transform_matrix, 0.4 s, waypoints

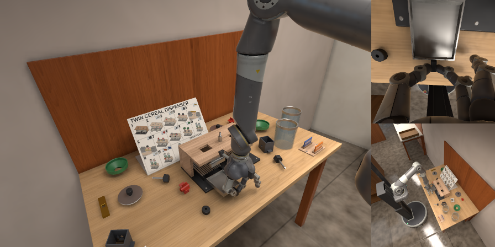R 484 92 45, 4 0 -100, 1 -100 0, 7, tips 0 -15 175, 30 95 176, 0 15 177, -30 95 176. Base. Camera 99 524 678, 76 -44 -48, -53 -84 -8
matrix: 0.999 0.012 0.037 0.484 0.012 -1.000 -0.001 0.092 0.037 0.001 -0.999 0.045; gripper: 0.007; thumb: 0.000 -0.015 0.175; index: 0.030 0.095 0.176; middle: 0.000 0.015 0.177; ring: -0.030 0.095 0.176
base: 0.000 0.000 0.000

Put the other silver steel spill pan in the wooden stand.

matrix: 0.999 0.003 0.042 0.513 0.005 -0.999 -0.038 0.093 0.041 0.038 -0.998 0.043; gripper: 0.000; thumb: 0.000 0.009 0.162; index: 0.030 0.095 0.177; middle: 0.000 -0.024 0.154
